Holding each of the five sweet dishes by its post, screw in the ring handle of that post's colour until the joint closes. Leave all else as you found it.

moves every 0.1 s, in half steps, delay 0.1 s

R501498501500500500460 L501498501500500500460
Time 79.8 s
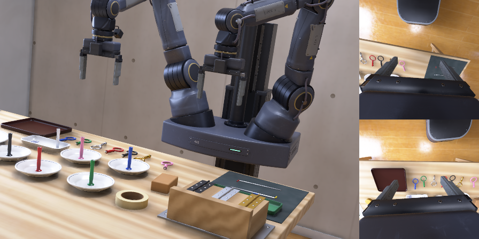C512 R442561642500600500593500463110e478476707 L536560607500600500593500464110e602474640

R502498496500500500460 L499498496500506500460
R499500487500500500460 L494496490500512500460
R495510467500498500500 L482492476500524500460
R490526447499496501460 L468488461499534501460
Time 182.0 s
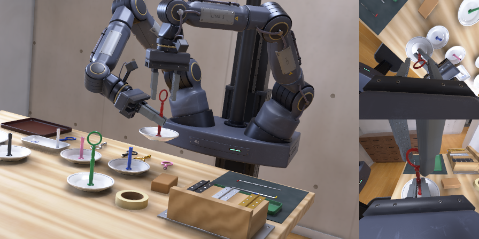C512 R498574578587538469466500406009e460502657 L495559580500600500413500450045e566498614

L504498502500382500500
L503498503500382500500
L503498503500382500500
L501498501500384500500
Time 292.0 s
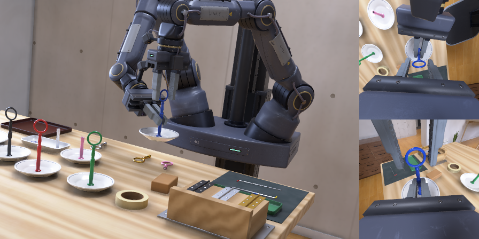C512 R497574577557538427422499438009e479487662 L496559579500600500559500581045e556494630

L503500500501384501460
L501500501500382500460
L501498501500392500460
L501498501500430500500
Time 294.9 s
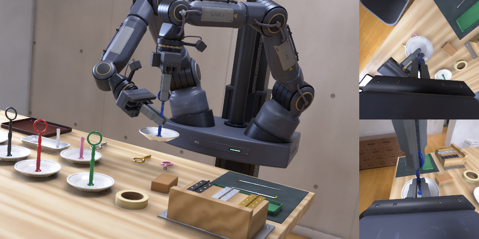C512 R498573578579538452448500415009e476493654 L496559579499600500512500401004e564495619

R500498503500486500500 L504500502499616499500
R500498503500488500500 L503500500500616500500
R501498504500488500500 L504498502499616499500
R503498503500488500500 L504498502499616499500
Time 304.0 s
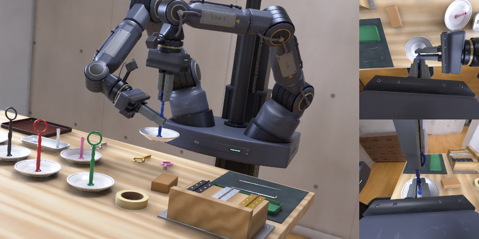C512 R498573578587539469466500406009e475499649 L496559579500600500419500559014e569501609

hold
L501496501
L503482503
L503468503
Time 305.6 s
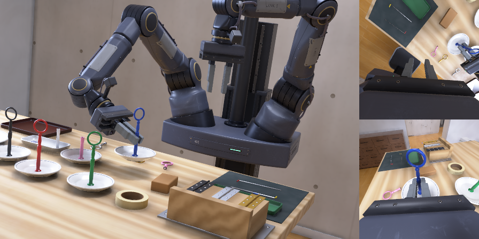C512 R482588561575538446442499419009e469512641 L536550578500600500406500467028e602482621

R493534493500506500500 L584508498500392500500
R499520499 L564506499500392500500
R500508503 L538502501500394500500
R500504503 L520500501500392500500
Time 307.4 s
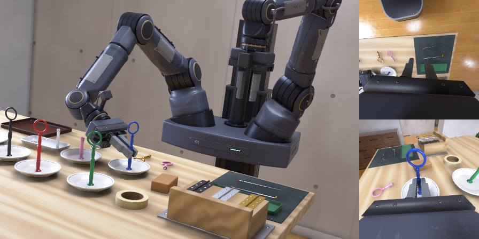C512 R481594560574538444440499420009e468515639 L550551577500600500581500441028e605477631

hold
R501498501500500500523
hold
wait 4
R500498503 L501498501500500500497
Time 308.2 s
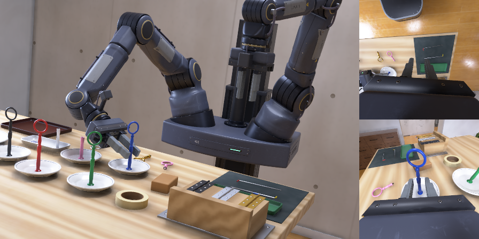C512 R481594560574538444440499420032e468515639 L550551577500600500581500441028e605477631

R492496509
R479490519
R458476534 L500500503
R439462549501500501494
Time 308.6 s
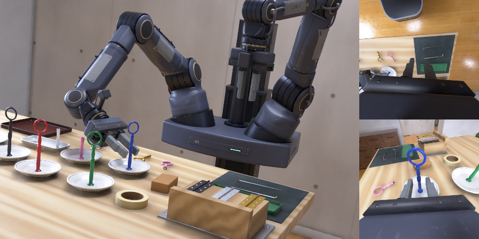C512 R479593562574538444440499420032e467515640 L550551577500600500581500441025e605477631

R439444549
R454428538500498500500
R482430524503492503500
R505442514504484507500
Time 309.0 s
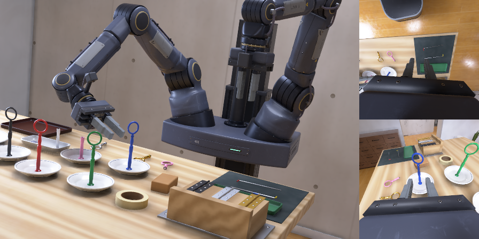C512 R468582570574538444440499420029e463508648 L550551577500600500581500441025e605477631

R524468508508474512500
R531490510510466518500e527504473
R537502515510456523500
R544504517510448526500
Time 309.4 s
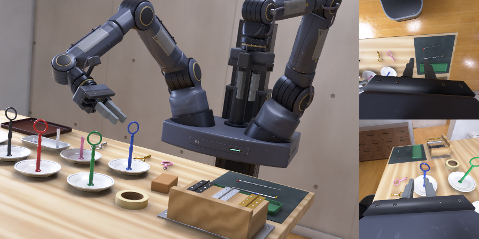C512 R470575573578547459454499411026e467505647 L550551577500600500581500441025e605477631

R546506518510444529500
R544506520507444532500
R540506518502446533500
R540506515500444533500
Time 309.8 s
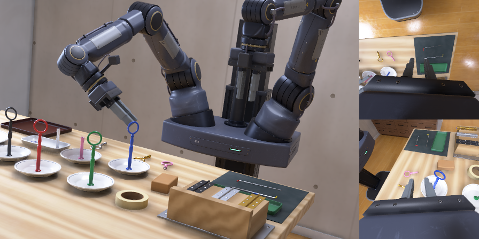C512 R480577577574567496495500400026e477507639 L550551577500600500581500441025e605477631

R540504515498444531500
R539504514494444529500
R536504513491444529500
R536504511488444529500e567486491
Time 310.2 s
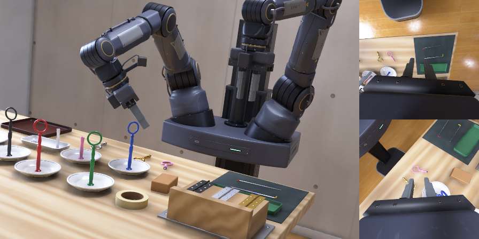C512 R488578579554582520535500406026e489506636 L550551577500600500581500441025e605477631

R535504509484444527500
R535502506482444524500
R535502506479444524500
R537502505477446523500
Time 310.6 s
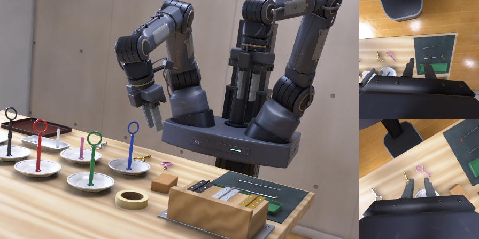C512 R495579581528592527569500428026e502500638 L550551577500600500581500441025e605477631

R534504502475444520500
R530512500475444517500
R523528498474446513500
R517546498474450510500
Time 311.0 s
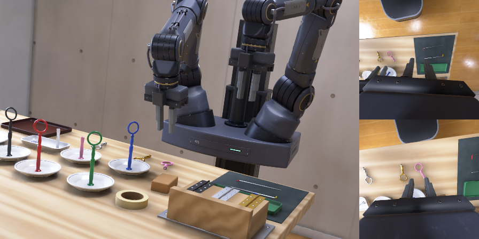C512 R501581581506599516591501460026e510493644 L550551577500600500581500441025e605477631

R509560498477456507500
R504564499483466505500
R500554500489480502500
R499538501493490501500
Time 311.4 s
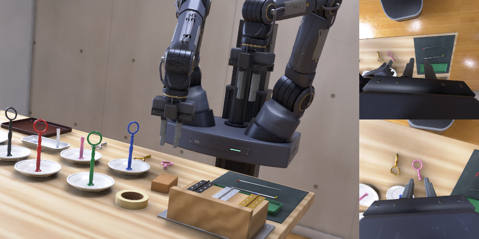C512 R503593580499600502599501487026e510492644 L550551577500600500581500441025e605477631

R499520501
hold
hold
hold
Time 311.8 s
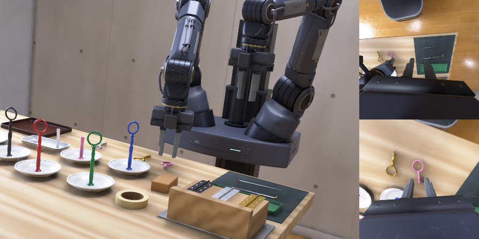C512 R503597580498600500599502490026e510493643 L550551577500600500581500441025e605477631

hold
hold
R499498501
R497498503 L498498504
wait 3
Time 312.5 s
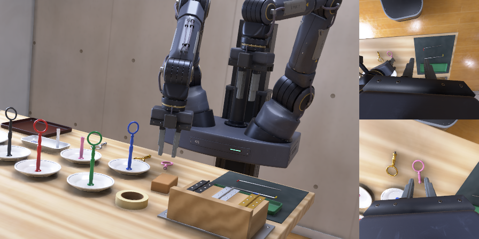C512 R503597580499600500599502489026e510493644 L550551577500600500581500441025e605477631

R501506501500498500496
R501516501
R500530500500498500500e507516483
R499538501
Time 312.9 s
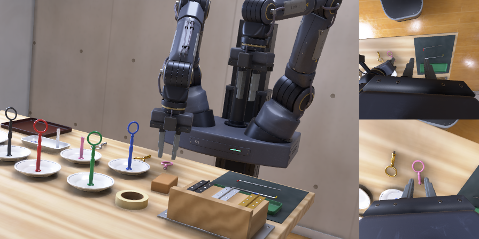C512 R503600580498600500600502490023e510494643 L550551577500600500581500441025e605477631

R499536501
R500524503
R501510501
hold
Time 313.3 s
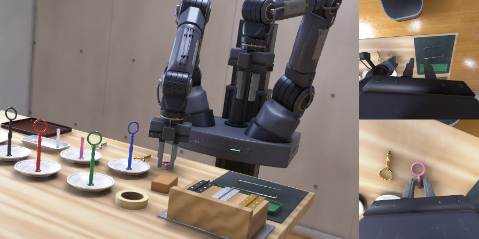C512 R503606580498600500600502491022e511497639 L550551577500600500581500441025e605477631

R500500503500500500478
hold
hold
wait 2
R499500501
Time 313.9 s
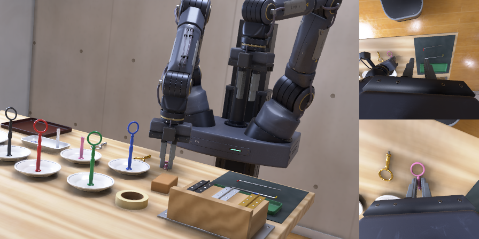C512 R503606580499600500600501491007e511497640 L550551577500600500581500441025e605477631

hold
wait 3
R499492501
R499482501
R501464501
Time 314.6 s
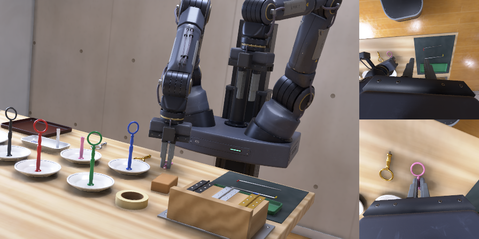C512 R503605580499600500600502491006e511496640 L550551577500600500581500441025e605477631

R501448501501502499500
R501432504507510499500
R501424504513518499500
R504424507520528495500
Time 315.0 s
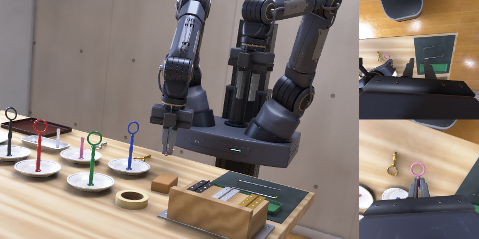C512 R503592580499600505599502484006e511492644 L550551577500600500581500441025e605477631

R505430509527538492500
R506442510533546489500
R509458510535550485500
R512476511534550481500
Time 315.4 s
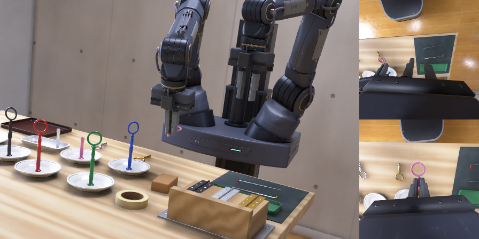C512 R504580581511596524590501456006e509496640 L550551577500600500581500441025e605477631

R512488511534552478500
R514494509531552475500
R517494507529552472500
R517494504524550470500
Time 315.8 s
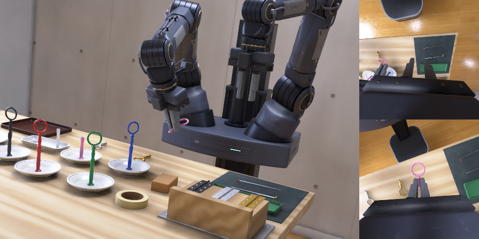C512 R507578583534587535571501430006e504502636 L550551577500600500581500441025e605477631

R515494502523550469500
R514492501519550467500e460510501
R516492499515552465500
R513492496512552462500
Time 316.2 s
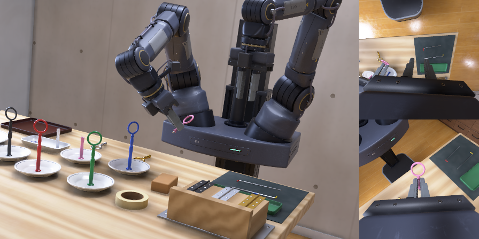C512 R510577583567568528538501407006e493505635 L550551577500600500581500441025e605477631

R512490495509552462500 L499498501
R510490494506550462500 L490500501
R510490494501550462500 L477500502
R509490492498552462500 L456498505
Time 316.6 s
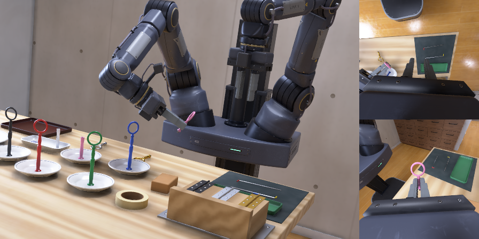C512 R513575581589545501502500400006e484503640 L548551577500600500581500441025e604477631

R506488492495550461500e466490525 L436498503
R505486490492550461500 L413498505
R502486490489550464500 L401500503
R500482492486548467500 L396498504
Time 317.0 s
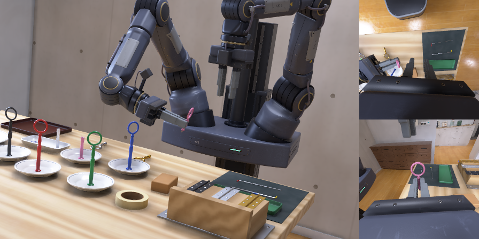C512 R514573579593522471470500405006e478501644 L534551577500600500581500441025e596479627

R499480493485542471500 L402500504
R499480496487534477500 L420500504
R500482497490524482500 L443500502
R501488499492516491500 L469498501
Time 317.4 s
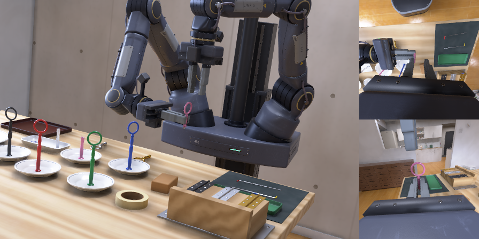C512 R513569577582500443443500418006e471501648 L514551578500600500581500441025e579485623

R503494500 L486498502
R501496501499502499500
hold
hold
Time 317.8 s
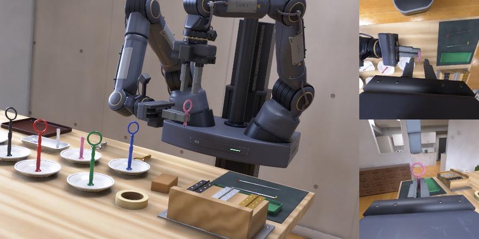C512 R513568577580497441441499420006e471501649 L512551578500600500581500441025e577486622

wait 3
R504500502 L503498500
L506498500
hold
hold
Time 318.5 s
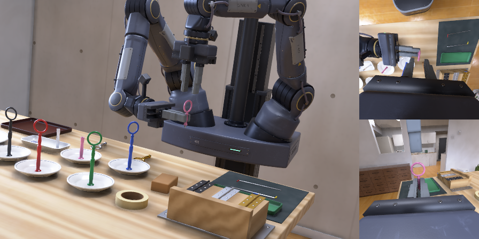C512 R514569577580497441441499419006e471501648 L513551578500600500581500441025e577486622

hold
L501508501499500501495
L500520503
L500538503
L500550503
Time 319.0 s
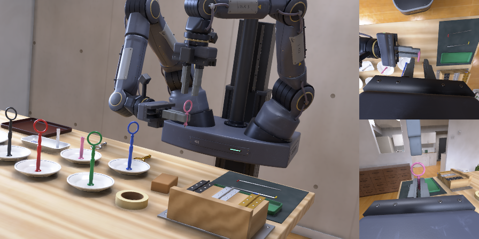C512 R514569577581497441441499419006e471501648 L513553578500600499581500441020e578486622

L501548501
L501538501
L501522501
hold
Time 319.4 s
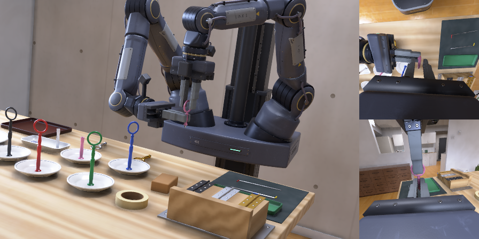C512 R514569577580497441441499419006e471501648 L513563578500600500581500441020e577487621

hold
L501498501500500500480
hold
hold
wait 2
